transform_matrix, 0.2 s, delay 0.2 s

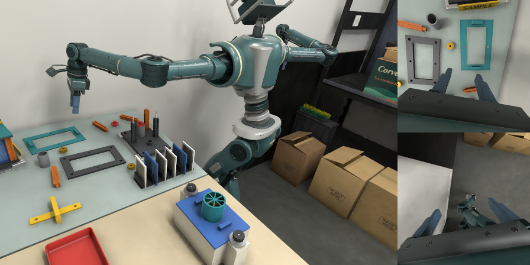R 101 -469 217, 0 0 -100, -98 -18 0, 110. L 398 657 152, 6 16 -98, 92 -38 0, 54. Base. Camera -510 1113 613, 50 -71 -49, -78 -62 11
right matrix: 0.175 -0.985 0.002 0.101 -0.985 -0.175 -0.003 -0.469 0.003 -0.001 -1.000 0.217; gripper: 0.110
left matrix: 0.377 0.924 0.065 0.398 0.909 -0.383 0.163 0.657 0.176 -0.003 -0.984 0.152; gripper: 0.054
base: 0.000 0.000 0.000

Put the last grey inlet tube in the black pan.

left matrix: 0.318 0.944 0.086 0.358 0.910 -0.329 0.253 0.739 0.267 -0.002 -0.964 0.121
